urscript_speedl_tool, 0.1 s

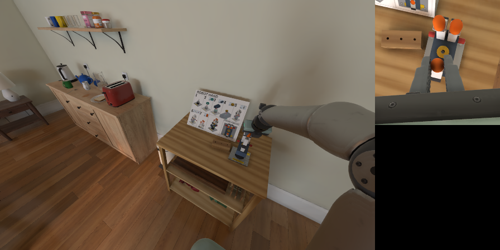R 329 454 490, 11 87 49, 98 0 -22, 17. Base. Camera 1486, 0 63 78, 100 0 0

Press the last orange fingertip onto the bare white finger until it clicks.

speedl(in_tool([-0.010, 0.001, 0.017, 0.00, 0.00, 0.00]), a=5)
rq_move(255)
set_base([0.000, 0.000, 0.00])
